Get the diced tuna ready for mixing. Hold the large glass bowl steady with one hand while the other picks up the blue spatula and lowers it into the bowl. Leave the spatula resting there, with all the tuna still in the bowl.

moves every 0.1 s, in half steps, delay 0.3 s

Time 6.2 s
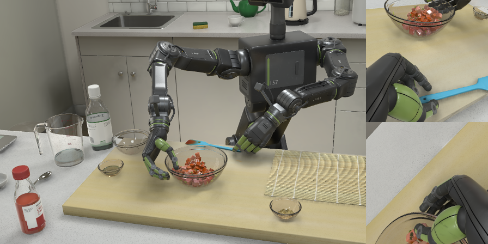C525 R476675549559548435420541457018t516528624i521562626m504561625r488560622l473566610e471623665 L529687601441575530545499590005t516468623i516439624m506456571r490460563l479461557e628655657

Rt500504500i500494500m500495500r500495500l500494500 L502506504t499505501i500497501m500500502r500500501l500500501e492502500
Rt500504500i500499499m500495500r500499499l500494500 Lt499505501e490506500
Rt500505500r500500499 L500508504t498506501i499496501
Rt500505500m500499499 Li499495501
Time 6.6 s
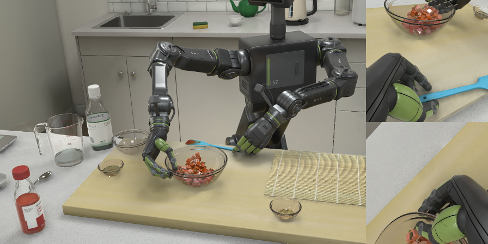C525 R476675549559548435419541457008t515533624i521556626m504555626r487554622l472558610e471623665 L529687601441575529544500590007t516469624i515437625m506457573r490460565l479461559e628655657

Rt500505500 Lt497506501
Rt500503499i500498500m500497499l500496500 Lt498498501i500502501
Rt501506497i500495498m500495498r500499500 L500504504t498497500
Rt501507497m500494498 L500502506t498496500i500504500
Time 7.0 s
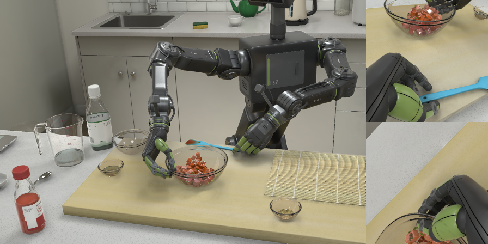C525 R476675549559548435419541457003t515537625i521556625m504553626r487553621l472553610e471623665 L529687601441575529544500590008t517470624i516437625m506457574r490460566l478461560e628655657

Rt501508498i499495499 L500502506t498494500i500507500
hold
Rr500499500 Lt499494500i501507500
Rt501508497 Lt499493499i501507499
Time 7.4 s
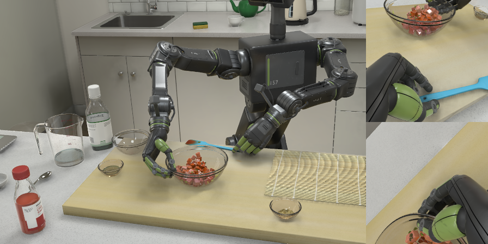C525 R476675548559548435419541457001t515537624i521554625m504552626r487552621l472550610e471623665 L529687601441575530544500590005t516468625i516440626m506457575r490460566l478461560e628655657

Lt499497499i501505499
Lt499493498i501509497m500500498r500500499l501500499
Lt499491497i501510496m500500497r500500497l501500497
Lm500500497
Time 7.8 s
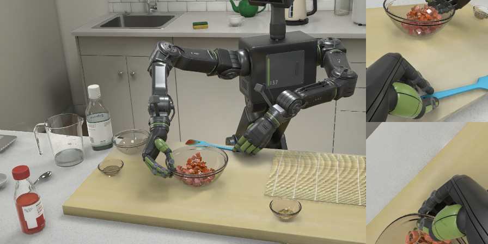C525 R476675549559548435419541457001t515538624i520554626m503552626r487552622l472550610e471623665 L529687601441575530544499590000t517464625i516444627m506457575r490460566l478461560e628655657

L502496504m500500497r500500497l501500497
L502488504m500500497r500500497l501500497
L502478504500500502500
L502470504500500504500t500495498i501505498m500500497r500500497l500499498
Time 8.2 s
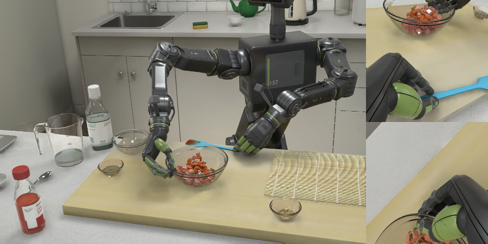C525 R476675549559548435419541457001t515537624i520554625m503552626r487552622l472550610e471623665 L529687601441575530544499590000t517464625i516445626m506457572r490460563l479461557e628655657

L502458504502500508500t500497499i501503499m500500497r500499498e500484500
L500450506506502512500t500496499i501504499e498478500
L498448506508502514500t500495499i501505499m500499498r499499499l500499499e498478502
L498452506506500516500t500495498r499499499e498486498
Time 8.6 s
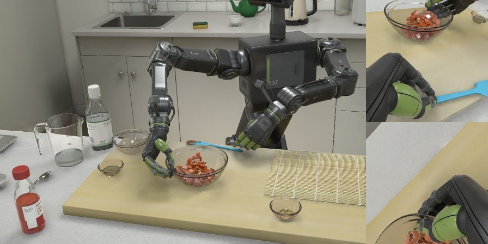C525 R476675548559548435419541457001t515537624i520554625m503552626r487552622l472550610e471623665 L529683601440574530544500590000t516461624i517449625m506457568r490460560l479460554e628654657

L498464504506500514500t500494498i501506498m500499499l500499499e498492500
Rt500507498i500497499r500499500 L500476504504500510500m500500499r500499499e496496500
Rt500506499i500498499m501497499e498508498 L500486506502500506500t500497499i500503499m500500501e494496500
Lr500500501l500501501
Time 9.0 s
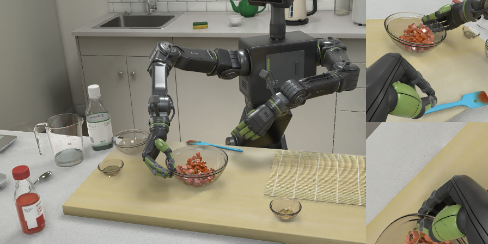C525 R476675548559548435419541457001t515537624i520554625m503552626r487552622l472550610e471623665 L528672602433566534545500589000t516461624i517449625m506456566r490459559l479459553e630649656

Rt500506498 L502498504m500500502
Lr500500502l501501502
Ll501500501
Lt499503501i499494502m500500501
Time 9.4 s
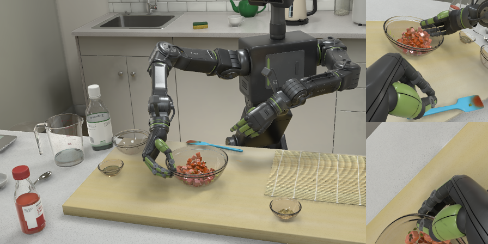C525 R476675549559548435419541457001t515537625i521554625m504552626r487551622l472550610e470623665 L527670602431563535545500589000t515461624i517449625m506456566r490459559l478459553e630648656

Lt499516503i498480504m500501503r500500501
Lt499534502i497458501m500501505r500500502l500500502
Lt500542500i499456498m500500506r500500503l500501504
Lt501533497r500499503l500501504
Lt501519497i501483496r500500502l500501503
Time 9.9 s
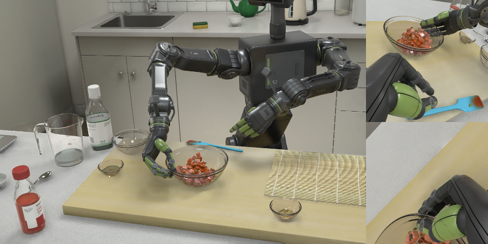C525 R476675548559548435419541457001t515537624i521554625m504552626r487551622l472550610e470623665 L527670602430563535545500589001t515465625i516442627m506456568r490459560l479460554e630648656

Lt500510498r500500502
hold
Lt500493501i500506502r500501502
L502498504500500498500t500486501i500511502
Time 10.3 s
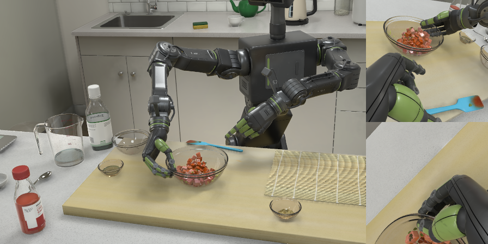C525 R476675548559548435419541457001t515537624i521554625m504552626r487551622l472550610e470623665 L527670602430563535545500589065t515507624i515398625m506456574r490458564l478461559e630648656

L502502504498500496500t500485499i500512501r500501501
L502504504496500496500t500489494i500511497
L502506504494500494500t500490488i500509491
L502508504494500490500t501489484i501513482
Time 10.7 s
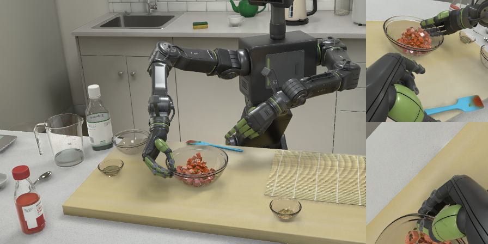C525 R476675548559548435419541457001t515537624i521554625m504552626r487551622l472550610e470623665 L527670602431563535545500589060t515504625i515401626m506456574r490459566l478461559e630648656

L500510506492500488500t501489487i501511485
L500510506492500486500t501487493i501510491
L500510506490500486500i501510498
L502508504490500484500t500497500i500505500
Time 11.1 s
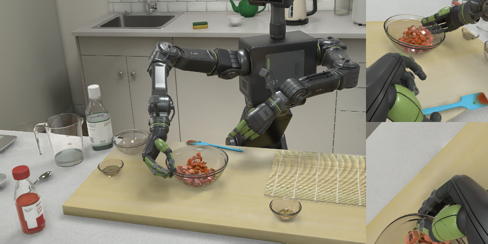C525 R476675548559548435419541457001t515537624i521554625m504552626r487551622l472550610e470623665 L527672602434568533545501589036t516488613i515418616m506456574r490460566l478461559e629647657

L502508504490500484500i500505500
L500510506490500484500t500501500i500503500
L500510506487502482500
L500508506487502482500t501496500
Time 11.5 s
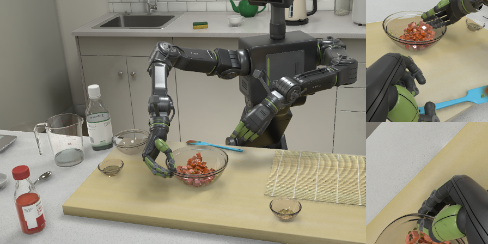C525 R476675548559548435419541457001t515537624i521554625m504552626r487551622l472550610e470623665 L527675602442576528545502589018t517476606i517430607m506456574r490460566l478461559e628643657

L502510504489500482500t500499500i500501500
L500510506490500484500t500497499i500504499m500500498r500500498l501500499
L500510506490500486500t500500499i500501500m500501500r500500499l501500500e480502503
L502510504492500486500t500497499i500503499m500500499l500500499e480508503
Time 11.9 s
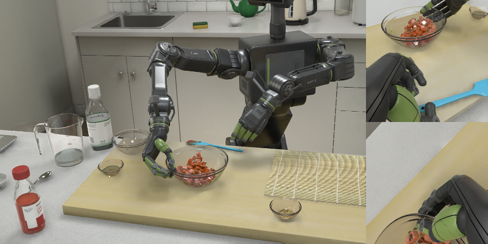C525 R476675548559548435419541457001t515537624i521554625m504552626r487551622l472550610e470623665 L528678602452585522546504589017t517476607i517433608m506456574r490460566l478461559e625639658

L502510504492500488500t501499501i500498501m500500501r500500501l500500501e484510502
L500508504492500490500
L500512506494500492500
L502510504496500494500e486512500
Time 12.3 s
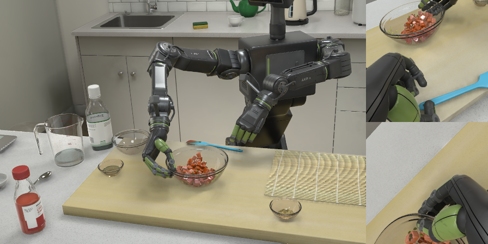C525 R476675549559548435419541457001t515537624i521554625m504552626r487551622l472550610e471623665 L528681602462591516547504588013t517474606i518435607m506457573r490460565l479461559e622638658

L502510504498500496500e490520500
L502514504e494524500
L502516504e494520500
L502516502e492516500
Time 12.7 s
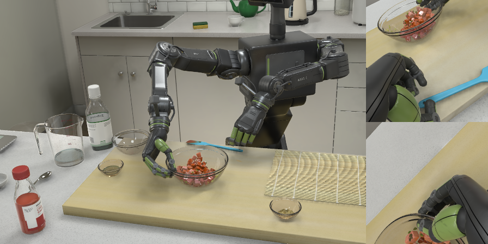C525 R476675548559548435419541457001t515537624i521554625m504552626r487551622l472550610e471623665 L528684602468594511547505588013t518473607i518433608m506456574r490460566l479461560e621639658

L502518504e492514500
L502516504e492512500
L504514504e494510500
L504510504e496514500
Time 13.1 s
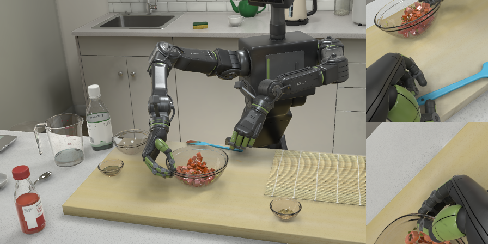C525 R476675548559548435419541457001t515537624i521554625m504552626r487551622l472550610e471623665 L528688602469594511547505588013t518473607i518433608m506456574r490460566l479461560e621643658

L502508504e492512500
Rr500498499 Lt499500500
hold
hold
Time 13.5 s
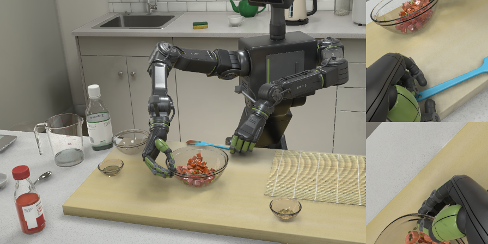C525 R476675549559548435419541457001t515537624i521554625m504552626r487551622l472550610e471623665 L528691602469594511547505588013t518473606i518433608m506456574r490460566l479461560e621645658

R504496504t501507498i500497499 Lt499496501i500505500
R506496506t501508498
R510496510 L502502502i500505500
R514496514i500496498m500496498 Li501506500
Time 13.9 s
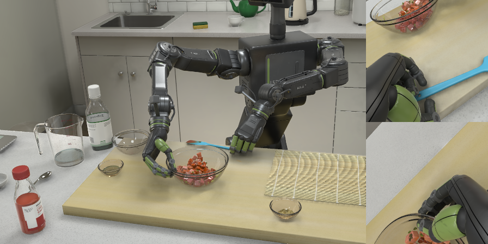C525 R476675549559548435419541457001t515537624i521554625m504552626r487551622l472550610e471623665 L528691602469594511547505588013t518472606i518433608m506456574r490460566l479461560e621645658

R518496513t501509497i500495498 Lt500498501
R518496513t501511497r501498499 Lt499502501i501506500
R516496513t501511496 Lt499503500i500506499
R514496514t500509497 Li501506499
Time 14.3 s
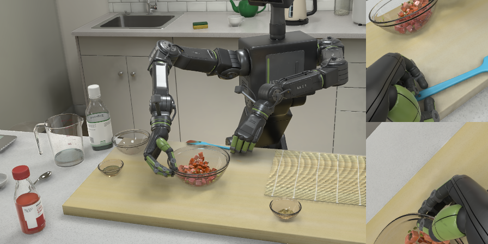C525 R477675550559548435419541457001t515537624i521554625m504552626r487551622l472550610e471622666 L528691602469594512547505588006t518469606i518439608m507456574r490460566l479461560e621645658

R510496512t500510497m500495498 Lt499500500i500501499
R508496510 Lt499496500i500502498m500500499r500500499l500500499
Rt500507498i500496499m500496498r500499500 Lt500494499i501503497m500500497r500500497l501500497
hold
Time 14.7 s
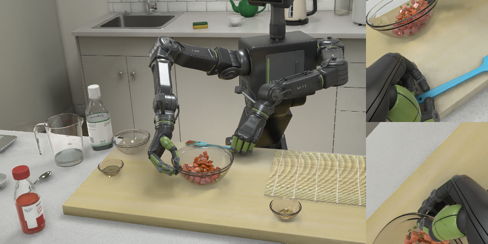C525 R480675552559548435419541457000t515538624i521554625m504552626r488551622l472550610e471618667 L528691602469594511547505588004t518470605i519446608m507456574r490460566l479461560e621645658

Lt499494498i501507497m500500497r500500497l501499497
Rr500498499 L500502502t499495498m500500497r500500497l501500497
R504496504 Lm500500497r500500497
Lm500500497r500500497l500500498
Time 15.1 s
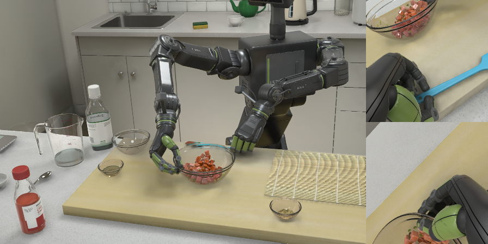C525 R481675553559548435419541457001t515538624i522554625m503552626r487551622l472550610e471618667 L528691602469594511547505588001t519467606i519444608m507456571r490460564l479461557e621645658

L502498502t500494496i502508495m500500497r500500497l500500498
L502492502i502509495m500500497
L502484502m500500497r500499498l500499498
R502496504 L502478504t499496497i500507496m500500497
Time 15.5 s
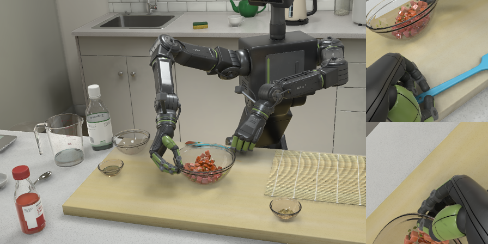C525 R481675553559548435420541457001t515538624i522554625m503552626r487550622l472550610e472618667 L528691602469594511547505588001t519466606i519445608m507456568r491460560l479461554e621645658

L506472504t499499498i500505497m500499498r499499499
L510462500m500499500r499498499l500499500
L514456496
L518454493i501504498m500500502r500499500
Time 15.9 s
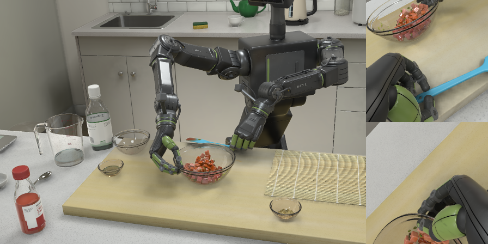C525 R481675552559548435420541457001t515537624i522554625m503552626r487550621l472550610e472618667 L528689602469594511547505588001t519466606i519445608m507456564r491459558l479460552e621644658

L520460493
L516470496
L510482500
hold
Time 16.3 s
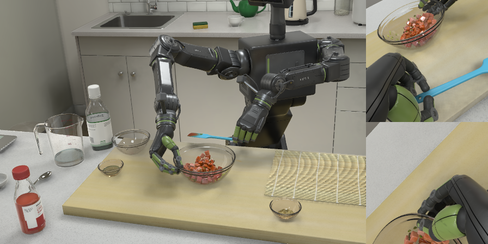C525 R481675552559548435420541457001t515537624i522554625m503552626r487550621l472550610e472618667 L530681600469594511547505588002t518467606i519445608m507455564r490458557l478459552e622641658

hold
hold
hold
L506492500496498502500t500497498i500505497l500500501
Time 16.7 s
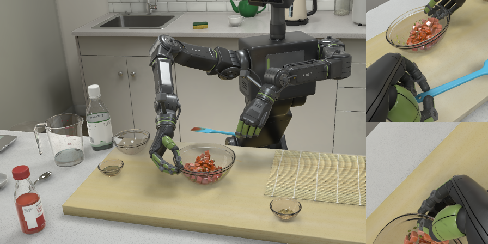C525 R481675552559548435420541457001t515537624i522554625m503552626r487550621l472550610e471618667 L532677599469594511547505588002t518467606i519445608m507455565r490458557l478459552e623639658

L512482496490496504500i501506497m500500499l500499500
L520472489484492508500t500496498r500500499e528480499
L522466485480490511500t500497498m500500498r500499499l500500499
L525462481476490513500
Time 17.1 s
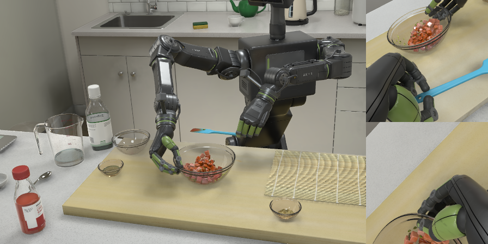C525 R481675552559548435420541457001t515537624i522554625m503552626r487550621l472550610e471618667 L533676599468594509546507588001t518467606i519445608m507455565r490458557l478459552e624639658

L523464477474490513500
L521468475472490513500
L519472473470488513500e520516495
L517476471470488513500
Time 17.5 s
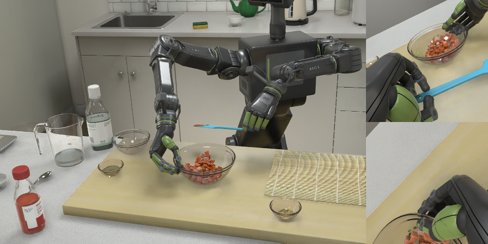C525 R481675552559548435420541457001t515537624i522554625m503552626r487550621l472550610e471618667 L537669594461592492539524589001t518466606i519445609m507455563r490457557l478458551e631634658

L517480467470490511500t500496497m500499500r500500499
L513484468470490509500t501497498
L511488468470490509500t501496497
L509490466470490507500t500495497i501508496
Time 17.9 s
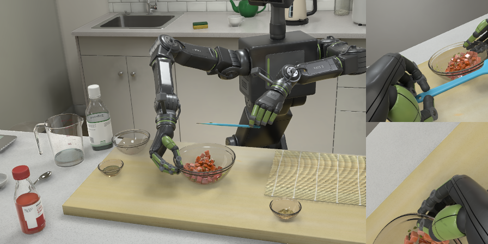C525 R481675552559548435420541457001t515537624i522554625m503552626r487550621l472550610e471618667 L540664586455584470529546584001t518466606i519445609m507455563r490457556l478459551e637636657

L507494464468488507500t500494496i501509495e480544497
L505496464468488505500t501493495i502510494e476542499
Re498506498 L503498464468490503500t500492495e470546501
L503498462468490499500t501491495i503511493e464548503
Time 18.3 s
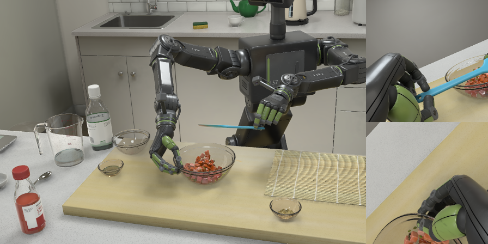C525 R481675552559548435420541457001t515537624i522554625m503552626r487550621l472550610e471618667 L542661577454573450520564574001t518466606i519445609m507455563r490457556l478459551e638644656

L499504464468490495500e456544505
L497506472474492493500
L493508480480494491500
L494504488486496488500t500493495i502510494
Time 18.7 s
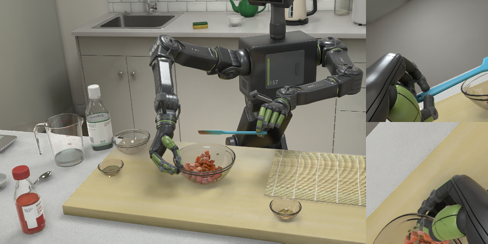C525 R481675552559548435420541457001t515537624i522554625m503552626r487550621l472550610e471618667 L542661568458559431515580558001t519466606i518445609m507455563r490457556l478459551e633653656

L494504492490496490500t500491495
L496502496492498492500t500495497i502507496m500500499
L496504500496498492500t500497498i501505497
hold
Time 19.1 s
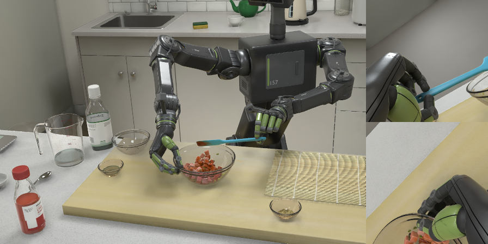C525 R481675552559548435420541457001t515537624i522554625m503552626r487550621l472550610e471618668 L541663563465552422520586548001t519466606i519445609m507455563r490457556l478459551e626657657

L502496502
Rt501508497i499496498r501500500
L502496504
hold
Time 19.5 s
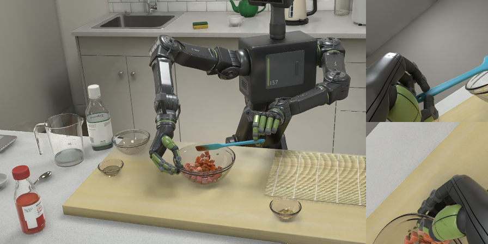C525 R481675552559548435420541457001t515537624i522554625m503552626r487550621l472550610e471618668 L540664562468551420523586546001t519466606i519445609m507455562r490457556l478459551e623658658

L502498504498500498500
L500500504496500496500
L498504504496498494500
L498506504496498494500
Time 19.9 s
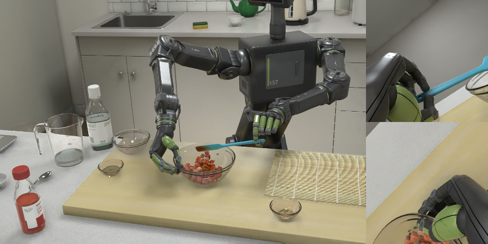C525 R481675552559548435420541457001t515537624i521554625m503552626r488551622l472550610e471618667 L540664562468551420523586546001t519466606i519445609m507455562r490457556l478459551e623658658

L498508504496498492500
L498508504496496492500
L500506504
L500502504498500498500
